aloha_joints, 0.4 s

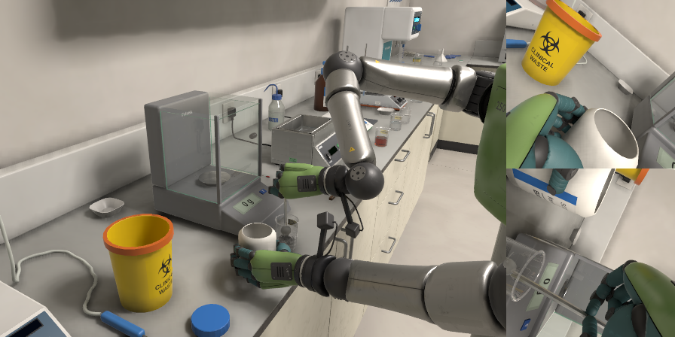R joints 100 9 -121 106 39 -114 55, 544 -125 1048, 24 -92 -31, 97 25 -1, 0, tips 18 37 106, 19 52 108, 7 45 63, -10 43 56, -22 42 51. L joints 79 38 -115 98 -42 -32 -152, 605 11 965, 23 -93 -27, -97 -24 1, 72, tips 16 -4 124, 21 -91 125, 4 -91 125, -12 -90 122, -27 -87 109. Camera 623 745 1448, -1 -92 -38, -100 1 0
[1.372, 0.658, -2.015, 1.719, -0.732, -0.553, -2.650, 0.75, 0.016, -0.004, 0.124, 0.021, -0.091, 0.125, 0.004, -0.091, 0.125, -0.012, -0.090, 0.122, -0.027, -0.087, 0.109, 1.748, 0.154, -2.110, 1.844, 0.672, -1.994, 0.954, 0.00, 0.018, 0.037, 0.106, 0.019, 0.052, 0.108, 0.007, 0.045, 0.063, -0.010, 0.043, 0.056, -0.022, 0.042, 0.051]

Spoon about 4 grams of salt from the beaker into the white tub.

[1.372, 0.658, -2.015, 1.719, -0.732, -0.553, -2.650, 0.59, 0.016, -0.034, 0.121, 0.021, -0.072, 0.125, 0.004, -0.081, 0.124, -0.012, -0.084, 0.122, -0.027, -0.086, 0.109, 1.700, 0.179, -2.107, 1.841, 0.643, -1.960, 1.002, 0.00, 0.019, 0.052, 0.097, 0.022, 0.037, 0.098, 0.007, 0.045, 0.063, -0.010, 0.043, 0.056, -0.021, 0.041, 0.051]
